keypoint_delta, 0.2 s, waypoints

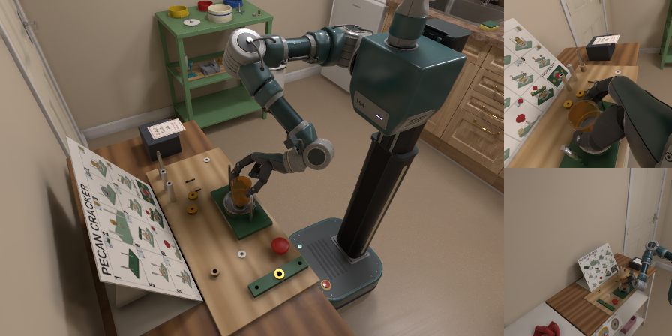R -16 625 573, -64 62 -45, -57 0 82, 52, tips 15 13 124, 24 79 125, 6 80 125, -10 42 56, -22 42 51. Base. Camera 746, 1 70 71, 100 -2 0

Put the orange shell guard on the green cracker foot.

R498511501493502511509502488t500508499i500496499m500495499r500500500l500500500 B500500500
